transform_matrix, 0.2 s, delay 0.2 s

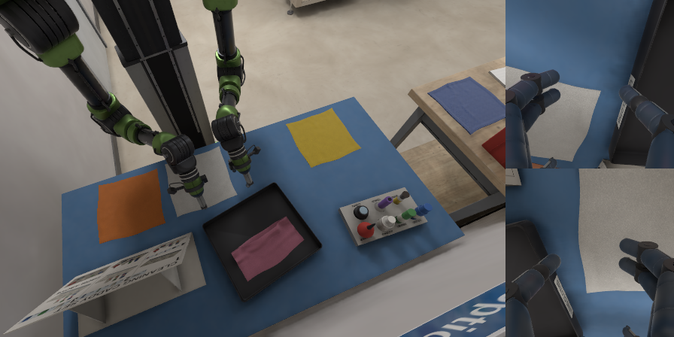R 425 -82 902, -1 -1 -100, -100 7 1, 65, tips 0 -42 145, 12 41 147, -12 40 147. L 425 90 901, -1 -1 -100, 100 7 -1, 66, tips 0 42 145, 12 -41 146, -12 -41 147. Base. Camera 818 -51 1738, -42 20 -88, 48 88 -3
right matrix: -0.070 -0.998 -0.008 0.425 -0.998 0.070 -0.007 -0.082 0.008 0.007 -1.000 0.902; gripper: 0.065; thumb: 0.000 -0.042 0.145; index: 0.012 0.041 0.147; middle: -0.012 0.040 0.147
left matrix: -0.073 0.997 -0.007 0.425 0.997 0.072 -0.009 0.090 -0.008 -0.007 -1.000 0.901; gripper: 0.066; thumb: 0.000 0.042 0.145; index: 0.012 -0.041 0.146; middle: -0.012 -0.041 0.147
base: 0.000 0.000 0.000

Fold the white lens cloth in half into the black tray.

right matrix: -0.070 -0.998 -0.001 0.419 -0.998 0.070 -0.004 -0.084 0.004 0.001 -1.000 0.905; gripper: 0.066; thumb: 0.000 -0.041 0.145; index: 0.012 0.040 0.147
left matrix: -0.072 0.997 0.000 0.419 0.997 0.072 -0.005 0.087 -0.005 0.000 -1.000 0.904; thumb: 0.000 0.041 0.145; index: 0.012 -0.040 0.146
base: -0.092 -0.014 -0.111
